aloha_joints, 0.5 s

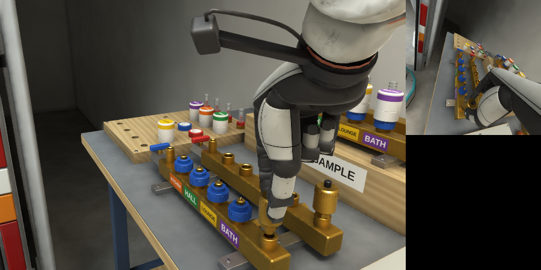R joints 58 36 61 -3 115 -146, 480 -438 979, 0 1 -100, 66 75 0, 14, tips 22 41 176, 22 89 178, 9 64 89, -14 61 79, -31 60 72. Torso joints 403. Base. Camera 153 -672 1202, 62 70 -34, 75 -66 2
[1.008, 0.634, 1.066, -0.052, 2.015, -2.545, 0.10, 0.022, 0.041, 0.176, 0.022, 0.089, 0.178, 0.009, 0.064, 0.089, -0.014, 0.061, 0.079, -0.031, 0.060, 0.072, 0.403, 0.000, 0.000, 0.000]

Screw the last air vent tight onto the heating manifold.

[1.027, 0.502, 1.287, 0.150, 1.680, -2.202, 0.00, 0.023, 0.055, 0.173, 0.024, 0.075, 0.174, 0.009, 0.064, 0.090, -0.014, 0.061, 0.079, -0.030, 0.060, 0.072, 0.402, 0.000, 0.000, 0.000]
